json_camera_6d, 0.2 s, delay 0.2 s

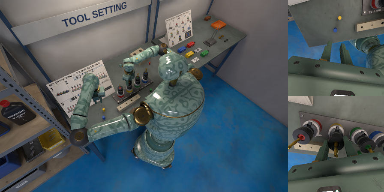R -124 -114 1193, -7 55 83, 46 -72 52, 40. L -301 35 949, -7 56 83, 96 -18 20, 24. Base. Camera 1069, 7 -55 -83
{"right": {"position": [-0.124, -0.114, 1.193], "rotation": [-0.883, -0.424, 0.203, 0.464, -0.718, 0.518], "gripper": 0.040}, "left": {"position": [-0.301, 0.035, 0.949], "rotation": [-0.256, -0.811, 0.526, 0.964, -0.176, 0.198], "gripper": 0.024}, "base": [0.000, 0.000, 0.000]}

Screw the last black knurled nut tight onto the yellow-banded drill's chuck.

{"right": {"position": [-0.124, -0.112, 1.195], "rotation": [-0.883, -0.424, 0.203, 0.464, -0.719, 0.518], "gripper": 0.030}, "left": {"position": [-0.300, 0.035, 0.949], "rotation": [-0.256, -0.811, 0.526, 0.964, -0.176, 0.198], "gripper": 0.024}, "base": [0.000, 0.000, 0.000]}
